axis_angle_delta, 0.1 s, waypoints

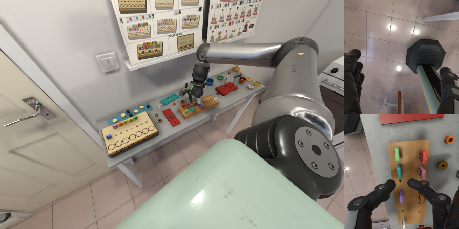R 470 -481 107, 6 -1 -100, 99 -15 6, 19, tips 0 -19 145, 23 101 131, 0 18 147, -23 102 129. L 368 364 261, 0 0 -100, 0 -100 0, 126, tips 0 76 145, 23 -74 147, 0 -74 147, -23 -74 147. Base. Head -37 51. Camera 114 -47 660, 50 -38 -77, -61 -80 0

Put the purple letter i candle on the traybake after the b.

right position: -1.6 -7.3 -2.0; rotation: -0.51 0.49 -0.70 0.7; gripper: 1.9; thumb: 0.0 0.0 0.0; index: 0.0 0.3 -0.3; middle: 0.0 0.0 0.0; ring: 0.0 0.0 0.0
left position: 0.0 0.1 -0.1
base: 0.0 0.0 0.0
head: 0.4 0.0
